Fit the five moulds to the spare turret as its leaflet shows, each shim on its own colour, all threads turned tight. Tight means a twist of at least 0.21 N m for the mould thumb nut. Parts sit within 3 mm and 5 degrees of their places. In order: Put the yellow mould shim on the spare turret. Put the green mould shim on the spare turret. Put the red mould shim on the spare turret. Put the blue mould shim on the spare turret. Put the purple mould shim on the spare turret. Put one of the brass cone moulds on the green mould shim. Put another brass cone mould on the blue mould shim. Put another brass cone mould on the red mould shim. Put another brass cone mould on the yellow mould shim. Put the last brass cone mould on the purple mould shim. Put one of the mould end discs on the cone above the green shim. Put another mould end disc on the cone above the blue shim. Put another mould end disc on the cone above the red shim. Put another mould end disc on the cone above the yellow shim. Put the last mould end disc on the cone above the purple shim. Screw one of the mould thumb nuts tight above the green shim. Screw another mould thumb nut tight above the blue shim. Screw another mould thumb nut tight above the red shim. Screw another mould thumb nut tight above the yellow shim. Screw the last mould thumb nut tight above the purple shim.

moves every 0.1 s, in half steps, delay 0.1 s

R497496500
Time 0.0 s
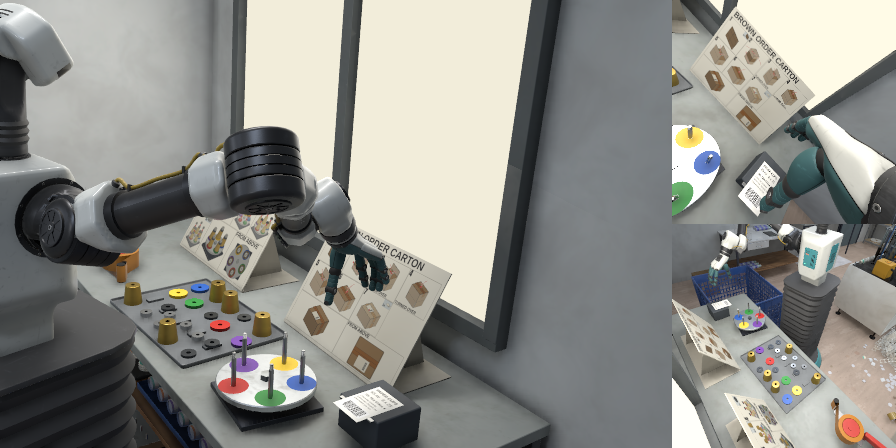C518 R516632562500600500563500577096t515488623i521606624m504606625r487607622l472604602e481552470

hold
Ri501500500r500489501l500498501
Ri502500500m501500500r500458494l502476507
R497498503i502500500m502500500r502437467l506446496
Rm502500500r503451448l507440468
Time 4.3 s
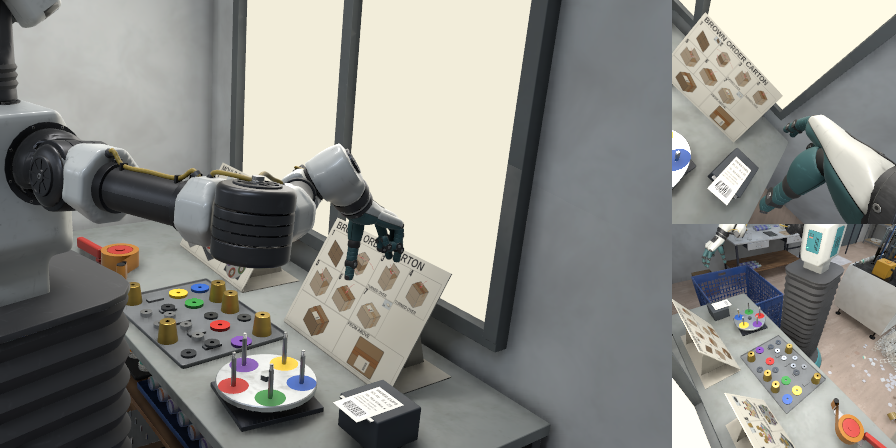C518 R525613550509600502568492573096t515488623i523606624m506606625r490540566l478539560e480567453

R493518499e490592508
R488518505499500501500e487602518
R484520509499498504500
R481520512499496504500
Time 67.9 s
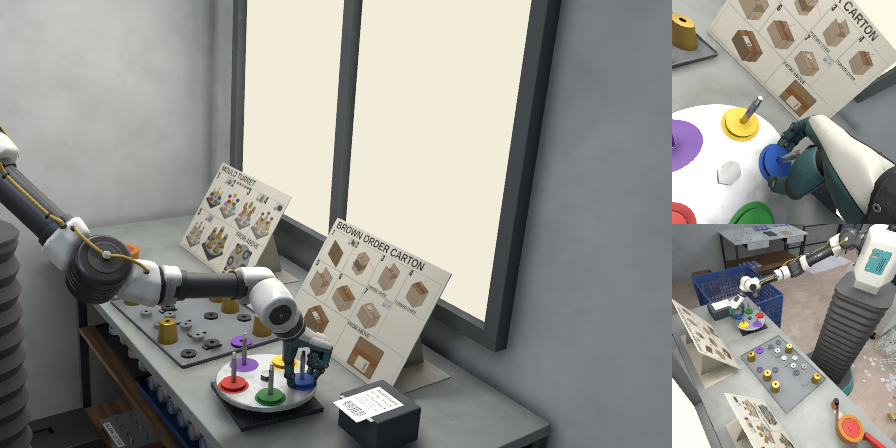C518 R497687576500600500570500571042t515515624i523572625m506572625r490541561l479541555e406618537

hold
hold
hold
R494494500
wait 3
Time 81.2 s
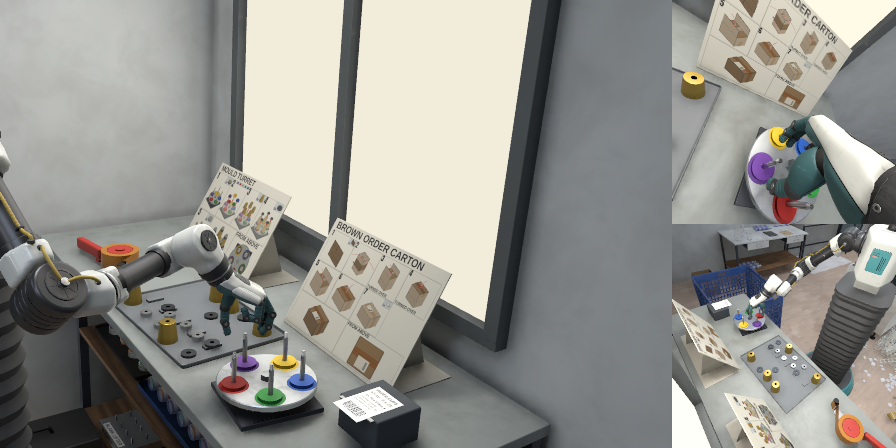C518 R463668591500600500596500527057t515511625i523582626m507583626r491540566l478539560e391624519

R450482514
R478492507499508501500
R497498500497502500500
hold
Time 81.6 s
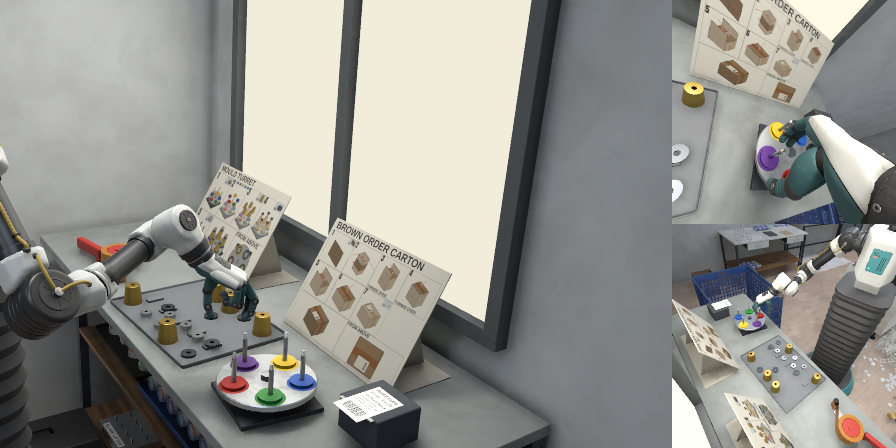C518 R455662594500600500599500513057t515511625i523582626m507583626r491540566l478539560e387630524

R499498501500500500500
R497498503
hold
B502504502
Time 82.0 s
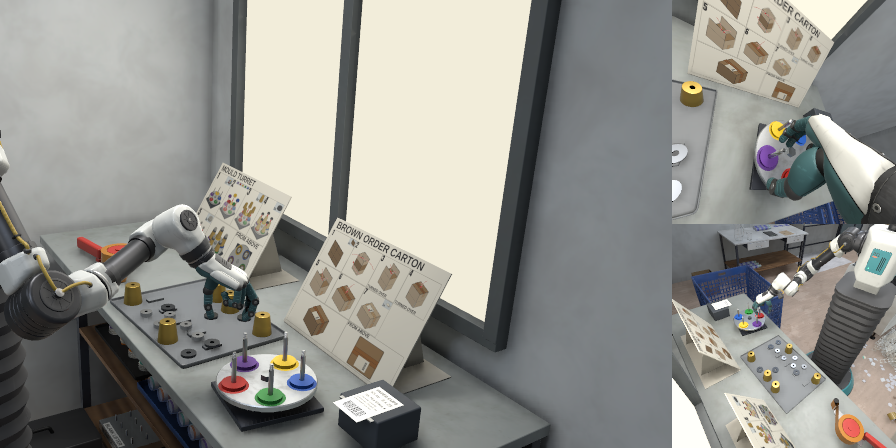C518 R455663594500600500599500513057t515511625i523582626m507583626r491540566l478539560e387630524

B506515507
B511530515
B516543521
B519549524
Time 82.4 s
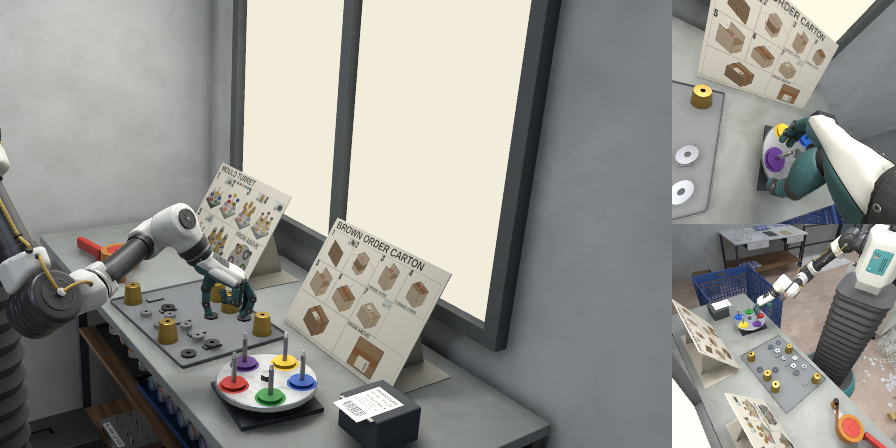C518 R450663604499600500599501516057t515511625i523582626m507583626r491540566l478539560e381631537

B520548522
B516539519
B509524513
hold
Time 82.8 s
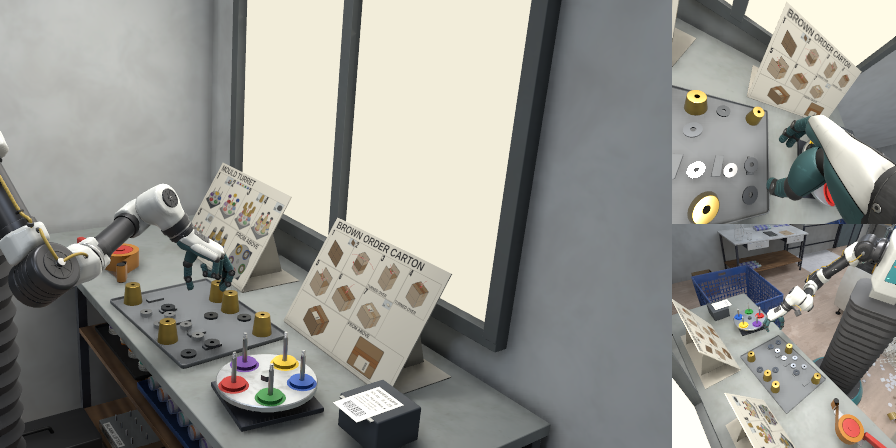C518 R434662632500600499598500522057t515511625i523582626m507582626r491540566l478539560e375629554

hold
hold
hold
hold
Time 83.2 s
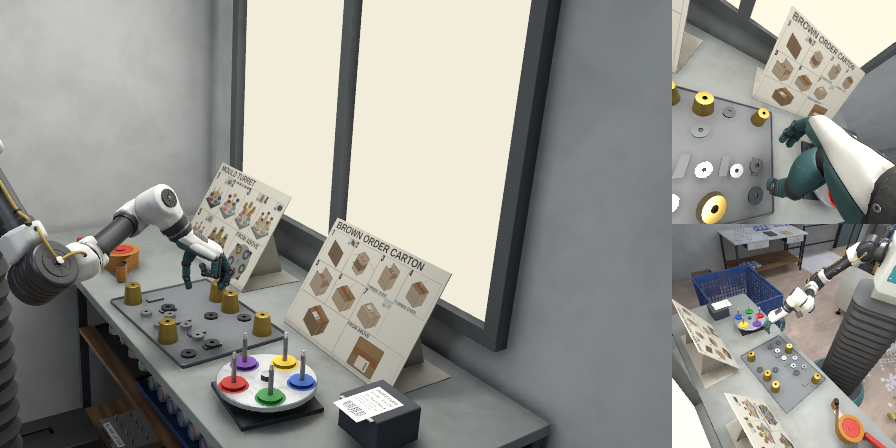C518 R436663631499600500598501522057t515511625i523582626m507583626r491540566l478539560e375630555

hold
hold
hold
hold
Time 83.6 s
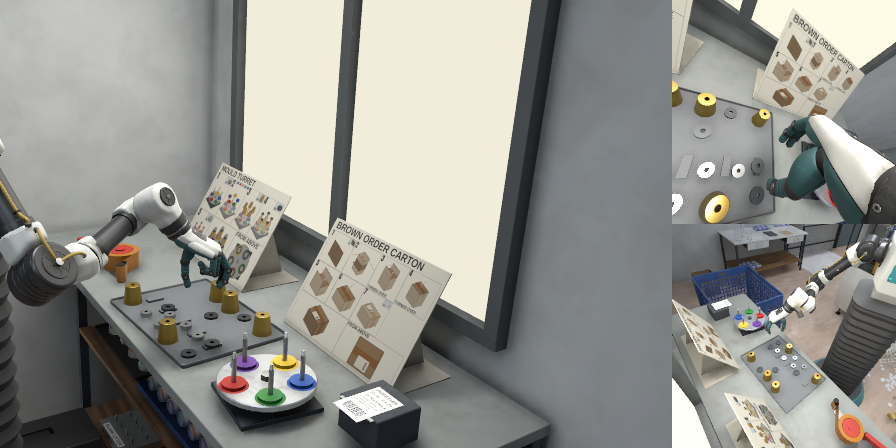C518 R435662632500600500598500522057t515511625i523582626m507583626r491540566l478539560e374630556

hold
hold
R464500508500514500500t500501500m500499500
R431506511500526500500t500510499i500496499m500494498r500500499l500500499
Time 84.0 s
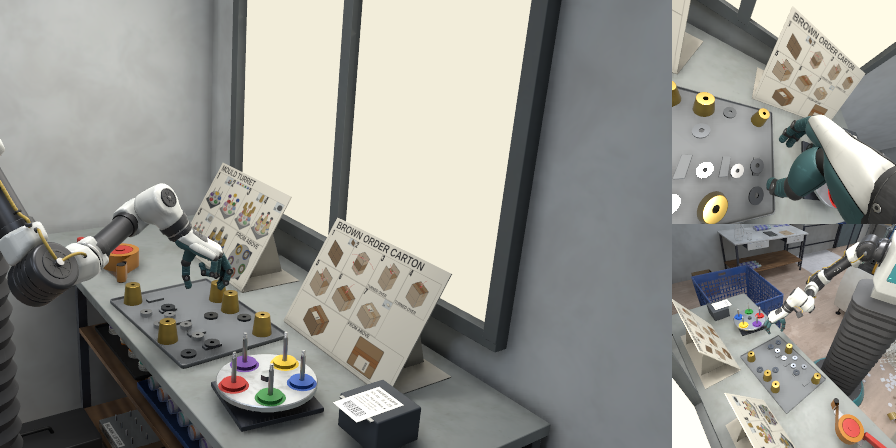C518 R436663631500600500598500522057t515511625i523582626m507583626r491540566l478539560e374630556

R410520513500534500500t500503500i500497500m500497500r499500500l501500500
R417534512499536499500t501512499i500494500m500493499r499500499l501500499
R430556509499538499500t500497500i500501500m500501500r500500501l500500501
R447570509500538500500i500501500m500502500
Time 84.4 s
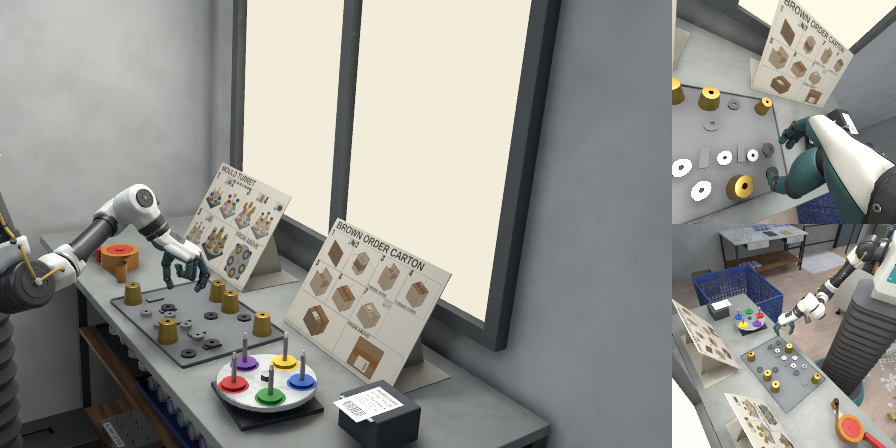C518 R420668634500600500600500499042t516520624i523577626m507576625r490540565l479539559e350645571

R465578506500534500500
R480570504500530500500
R492544500500518500500
R497516500500508500500
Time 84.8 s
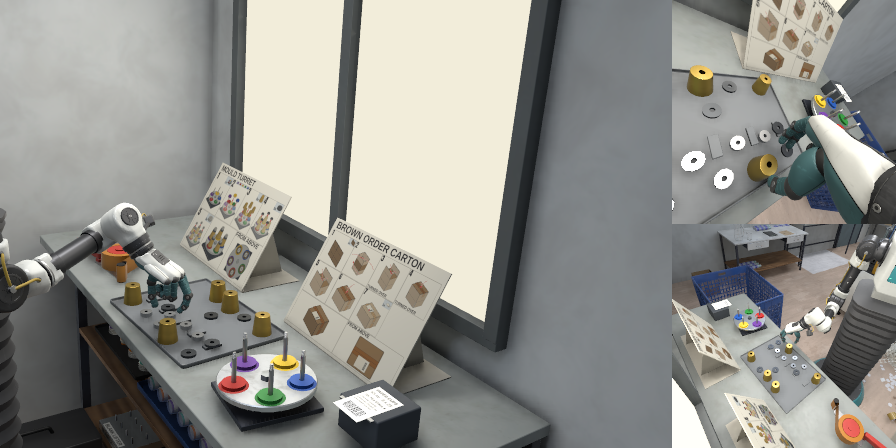C518 R413682635500600500597500476050t515514624i523579626m507579625r490540566l478539560e340648578

hold
hold
hold
R499514501
R497530503
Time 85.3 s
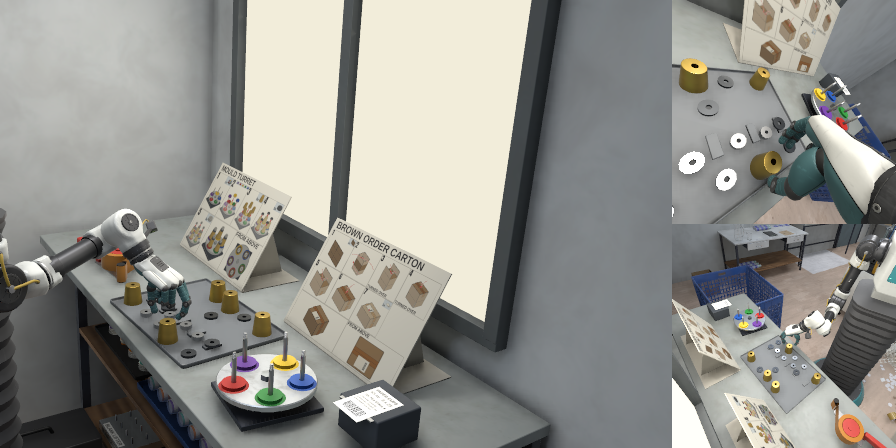C518 R413683635500600500597500475051t515514624i523579626m507579625r490540566l478539560e340648578

R496538502
R499534501
R500526500
R500518500
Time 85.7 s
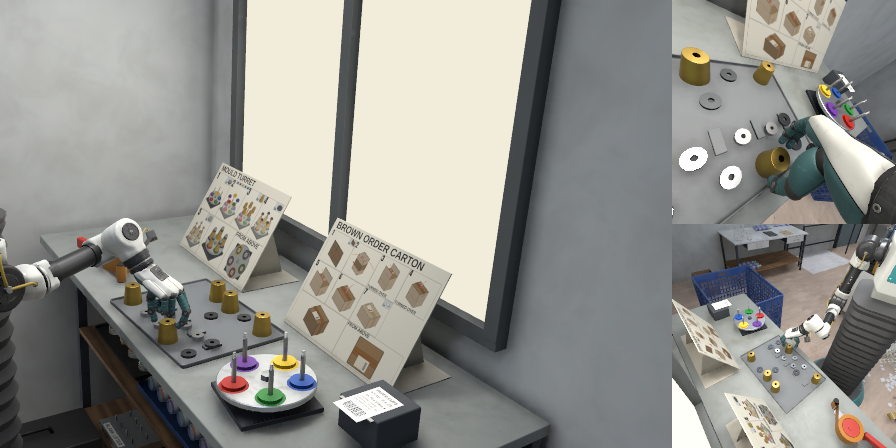C518 R413691635500600500597500475051t515514624i523579626m507579625r490540566l478539560e339648578

hold
hold
hold
R499504501t500506500i500495500m500495500
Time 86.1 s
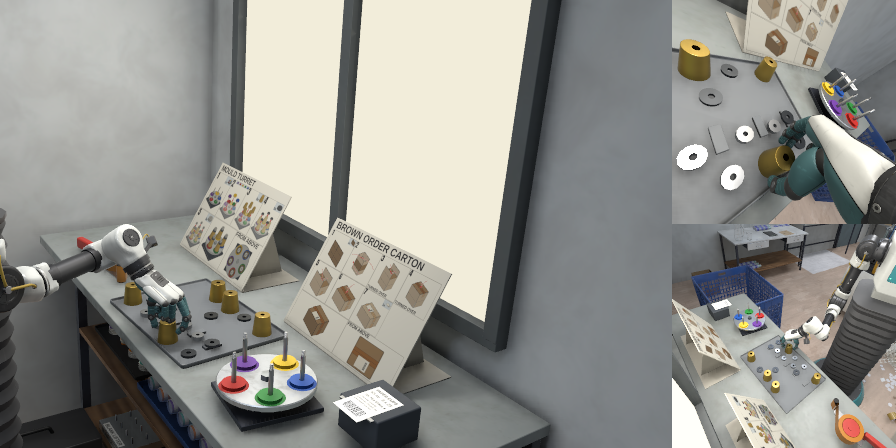C518 R413693635500600500597500475051t515514624i523579626m507579625r490540566l478539560e339648578

R499508501
Ri500495500m500495500
R499500501t500504500i500495500m500495500
Rt500504500i500495500m500495500
